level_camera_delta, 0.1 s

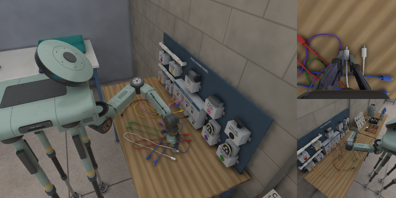R 171 1036 755, 15 98 -8, -50 0 -87, 13. Base. Camera 1072, 0 63 77, 100 0 0

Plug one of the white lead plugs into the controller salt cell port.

R502456515499487499487 B500500500
